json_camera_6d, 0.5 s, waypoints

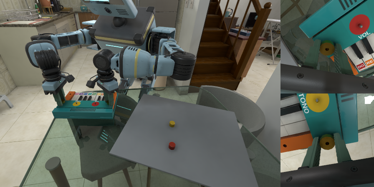R -378 37 692, -2 84 55, 2 55 -84, 27. L -149 38 693, -2 83 55, -67 -42 61, 27. Base. Camera 479, 2 -83 -55
{"right": {"position": [-0.378, 0.037, 0.692], "rotation": [1.000, 0.009, 0.024, 0.015, 0.549, -0.835], "gripper": 0.027}, "left": {"position": [-0.149, 0.038, 0.693], "rotation": [-0.742, 0.353, -0.570, -0.670, -0.423, 0.611], "gripper": 0.027}, "base": [0.000, 0.000, 0.000]}

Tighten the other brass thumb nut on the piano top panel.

{"right": {"position": [-0.379, 0.036, 0.691], "rotation": [0.465, 0.498, -0.732, -0.885, 0.245, -0.396], "gripper": 0.019}, "left": {"position": [-0.147, 0.038, 0.694], "rotation": [-0.934, -0.210, 0.289, 0.357, -0.513, 0.781], "gripper": 0.019}, "base": [0.000, 0.000, 0.000]}
